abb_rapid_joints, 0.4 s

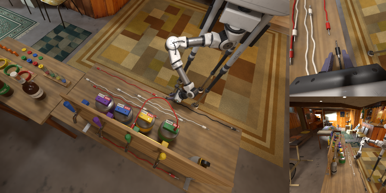R joints 64 87 -125 121 -127 95 156, 592 -174 45, 0 -58 -81, -100 -1 0, 28. Torso joints 661. Base. Camera 1206 -157 1085, -44 -17 -88, -46 89 5
MoveAbsJ [64.1,87.3,-124.7,121.2,-127.3,94.8,156.1], vmax, fine, tool0;
g_MoveTo 28.4;
Set_torso [660.9];
Set_base [0.0,0.0,0.0];

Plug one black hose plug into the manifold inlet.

MoveAbsJ [64.4,85.4,-127.8,117.7,-130.5,91.7,155.3], vmax, fine, tool0;
Set_base [0.2,0.0,0.0];
